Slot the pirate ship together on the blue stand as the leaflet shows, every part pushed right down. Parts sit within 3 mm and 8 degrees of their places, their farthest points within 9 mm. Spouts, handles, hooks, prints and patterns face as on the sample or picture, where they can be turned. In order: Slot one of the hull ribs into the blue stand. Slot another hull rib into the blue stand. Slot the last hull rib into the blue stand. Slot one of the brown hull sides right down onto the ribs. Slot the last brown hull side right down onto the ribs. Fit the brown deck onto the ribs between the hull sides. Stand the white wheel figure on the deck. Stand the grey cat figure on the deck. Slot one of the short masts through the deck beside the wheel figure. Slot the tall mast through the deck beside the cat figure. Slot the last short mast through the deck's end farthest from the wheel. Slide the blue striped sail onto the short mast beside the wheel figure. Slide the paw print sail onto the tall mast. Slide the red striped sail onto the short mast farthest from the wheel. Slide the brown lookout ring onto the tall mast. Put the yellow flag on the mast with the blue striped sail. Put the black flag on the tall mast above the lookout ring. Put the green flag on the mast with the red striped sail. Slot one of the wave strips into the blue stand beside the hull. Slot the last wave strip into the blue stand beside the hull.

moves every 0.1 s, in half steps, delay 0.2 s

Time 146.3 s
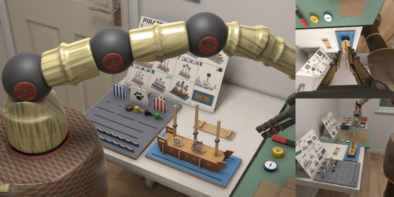C537 R587749542446578531450500414025e530649511

R417512580493500487500
R420516576493500489500
R422516576495500490500
R420516576495500490500
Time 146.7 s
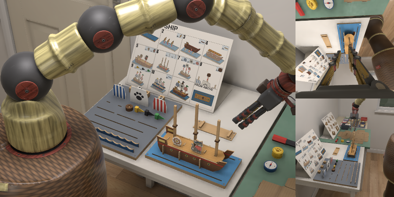C537 R570752559453584527450500414027e522631521

R419514578495500490500
R419514578493500489500
R417516578493500489500
R417516578495500490500
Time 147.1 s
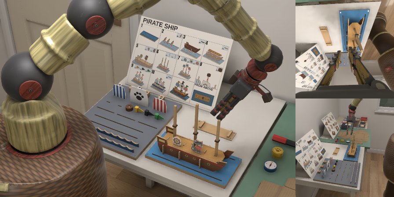C537 R555757574460589523450500414027e513621532

R419514578495500490500
R421514578495500490500
R420514576495500490500
R418514576495500490500
